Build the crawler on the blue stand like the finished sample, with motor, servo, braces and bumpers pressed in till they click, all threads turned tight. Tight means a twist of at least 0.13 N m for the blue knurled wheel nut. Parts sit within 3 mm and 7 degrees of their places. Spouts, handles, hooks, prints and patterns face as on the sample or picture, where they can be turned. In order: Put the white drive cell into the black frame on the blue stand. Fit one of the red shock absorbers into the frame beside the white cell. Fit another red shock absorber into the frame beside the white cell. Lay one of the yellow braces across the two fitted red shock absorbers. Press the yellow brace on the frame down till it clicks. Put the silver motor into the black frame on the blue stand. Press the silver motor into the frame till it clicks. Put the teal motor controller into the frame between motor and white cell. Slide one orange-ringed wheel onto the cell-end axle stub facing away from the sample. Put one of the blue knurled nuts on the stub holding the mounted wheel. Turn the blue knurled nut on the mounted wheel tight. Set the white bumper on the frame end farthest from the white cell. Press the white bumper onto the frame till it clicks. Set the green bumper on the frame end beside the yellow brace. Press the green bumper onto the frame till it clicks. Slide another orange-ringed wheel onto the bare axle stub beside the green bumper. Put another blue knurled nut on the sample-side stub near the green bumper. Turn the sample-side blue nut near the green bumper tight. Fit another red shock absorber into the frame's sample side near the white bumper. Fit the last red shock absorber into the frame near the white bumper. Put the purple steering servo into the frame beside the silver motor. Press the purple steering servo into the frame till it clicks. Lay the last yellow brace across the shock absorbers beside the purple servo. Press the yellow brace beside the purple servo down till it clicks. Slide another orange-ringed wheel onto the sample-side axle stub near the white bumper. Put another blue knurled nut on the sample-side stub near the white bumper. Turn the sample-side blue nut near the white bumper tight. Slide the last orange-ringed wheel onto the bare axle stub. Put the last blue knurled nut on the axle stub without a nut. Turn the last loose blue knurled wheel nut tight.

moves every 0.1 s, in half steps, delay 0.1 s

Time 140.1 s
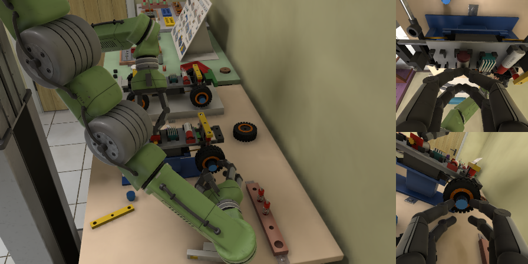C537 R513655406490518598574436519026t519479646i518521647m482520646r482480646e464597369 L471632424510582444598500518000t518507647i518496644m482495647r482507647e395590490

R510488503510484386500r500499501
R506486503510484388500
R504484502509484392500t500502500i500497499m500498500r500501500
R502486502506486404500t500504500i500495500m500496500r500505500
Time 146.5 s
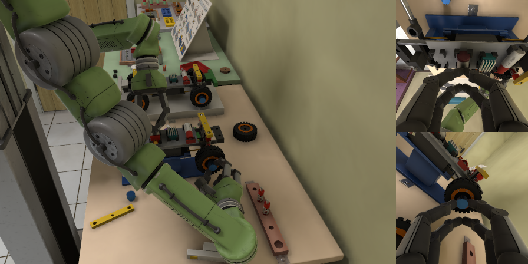C537 R513655406490518598579442519016t518485646i518517647m482506643r482494643e465597369 L471632424510582444598500518000t518508647i518496644m482495647r482507647e395590490

R488506499486518611500e494504501
R488502499486518611500e490504503
R488500499484518609500
R490496499482518609500
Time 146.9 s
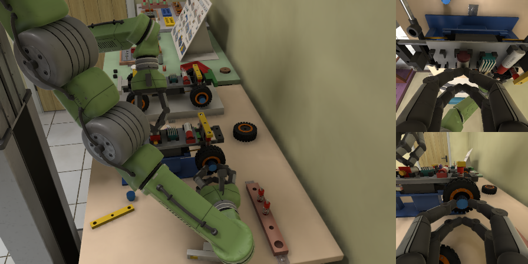C537 R509656405487519597598519510016t518485646i518517647m482506643r482494643e463598370 L471632424510582444598500518000t518508647i518496644m482495647r482507647e396590490

R490492501482518609500
R492490501482518609500
R496488502480518609500
R498488502479518607500e492494505
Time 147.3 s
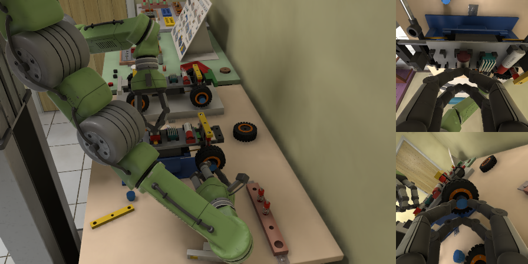C537 R507654405483520597555583493016t518484646i518517647m482506643r482494643e461596370 L471632424510582444598499518000t518508647i518496644m482495647r482507647e396590490

R500488504479518599500
R502490504481514585500
R502494504487508551500
hold
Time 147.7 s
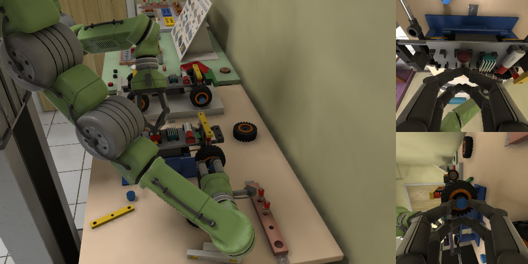C537 R506651405481521596499598478017t518484646i518517647m482506643r482494643e461594371 L471632424510582444598499518000t518508647i518496644m482495647r482507647e396590490

hold
R504504502500500500500
hold
hold
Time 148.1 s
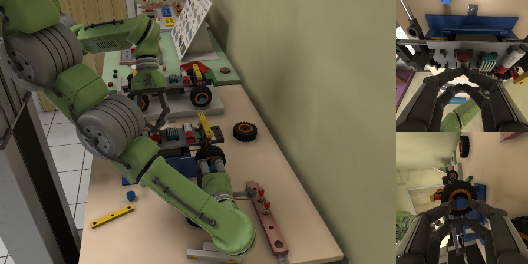C537 R506651405481521596497598479016t518484647i518516647m482506643r482494643e462594371 L471632424510582444598499518000t518508647i518496644m482495647r482507647e396590490

R502504502501498494500t500511496i500484493m500494497r500506497
R502504502503496484500t500504499i500494498m500498499r500502499
R504508502507494461500t500499500i500501500m500501500r500499500
R504512502512490435500i500501500m500501500r500499500
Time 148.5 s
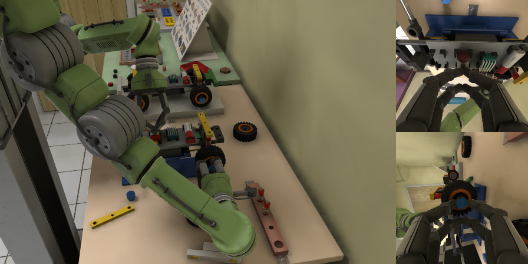C537 R506652405482520596511598482018t518483647i518517647m482507643r482493643e461595371 L471632424510582444598500518000t518508647i518496644m482495647r482507647e395590490

R506516501518486413500t500498500i500502500m500502500r500498500
R508516501519482397500t500498500i500502500m500502500r500498500
R512514501520482391500t500497499i500504499m500504500r500496500
R514512503518482391500
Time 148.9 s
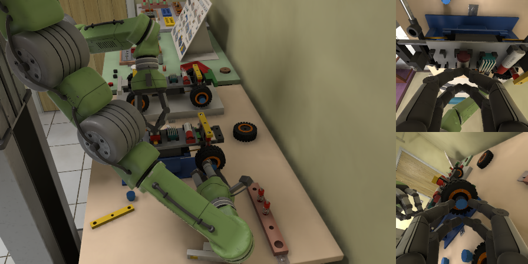C537 R508655405484519597574568499024t518480647i518520647m482509643r482491643e462597370 L471632424510582444598500518000t518508647i518496644m482495647r482507647e395590490

R516510503518482389500t500499500i500502500m500506501r500494501
R518506504516482389500m500507502r500493502
R520502504516484389500m500508503r500493503
R518500504516484387500i500499500r500494503
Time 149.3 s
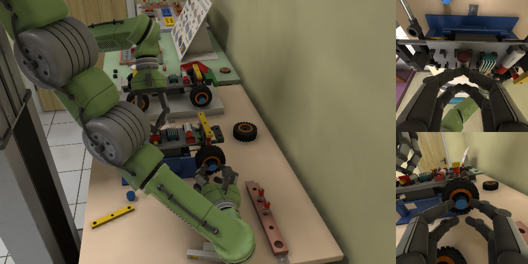C537 R511656406487518597599493514027t518479647i518522647m482516645r482484645e464597369 L471632424510582444598500518000t518508647i518496644m482495647r482507647e395590490

R518496504514484387500m500504502r500496502
R516492503512484387500r500497501
R514488503510484388500m500502501
R510488501510484388500m500501500
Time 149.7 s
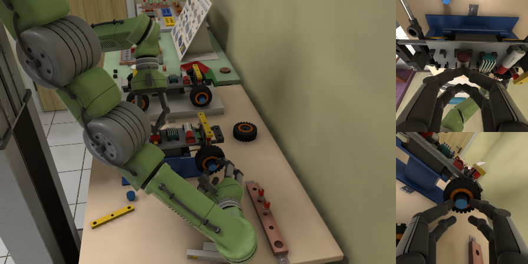C537 R514654406491518598559422520026t518479647i518521647m482520647r482480646e463598370 L471632424510582444598500518000t518508647i518496644m482495647r482507647e395590490

R506486503510484388500
R504484502510484390500t500503500i500496500m500497500r500503500
R502486502507486402500t500506500i500494500m500495500r500505500
R500488502505490420500
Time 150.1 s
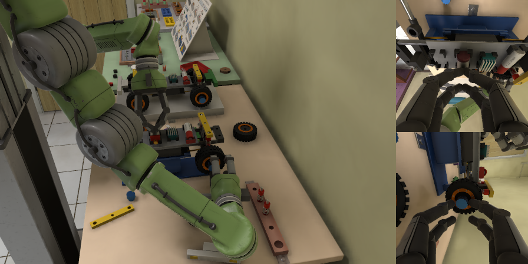C537 R515651406494518598484403517022t518481647i518519647m482518647r482482647e459600372 L471632424510582444598500518000t518508647i518496644m482495647r482507647e395590490

R498494502503494444500t500501500i500498500m500499500r500501500
R500498502503496470500t500505497i500491496m500493497r500506497
R502502502500498498500t500511495i500483493m500487494r500513494
R504504500498502522500t500514494i500478490m500482492r500518492
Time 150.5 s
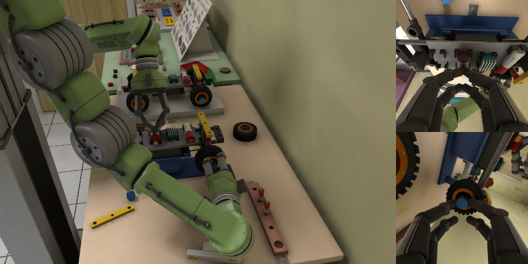C537 R515650406496518598459410514018t518483646i518517647m482511644r482488644e457601373 L471632424510582444598500518000t518508647i518496644m482495647r482507647e396590490

R504510500497508552500i500479491m500487494r500513494
R504514500495512580500t500514495i500479491r500509497
R504516498493512598500m500492497r500508497
R500516498493514606500
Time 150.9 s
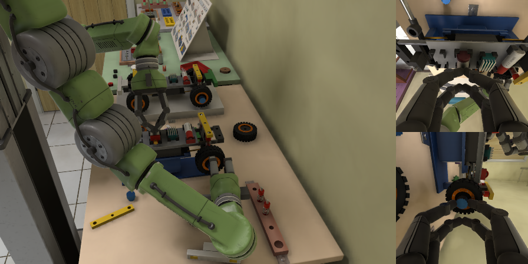C537 R515652406493518598511402519017t518484646i518517646m482506642r482494642e461599371 L471632424510582444598500518000t518508647i518496644m482495647r482507647e395590490

R496516500491516608500
R494514499488516609500
R492512499488516611500
R490510499488516611500e506496497
